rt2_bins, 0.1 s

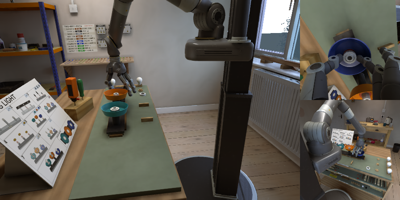R 562 23 113, 0 0 -100, -99 12 0, 39, tips 0 -33 175, 30 95 176, 0 29 178, -30 95 176. Base. Camera 124 1091 476, 21 -91 -35, -98 -21 -3

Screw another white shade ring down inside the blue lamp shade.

0 127 128 128 128 128 159 182 128 128 128 128 128 128 128 128 128 128 128 128 128 128 128
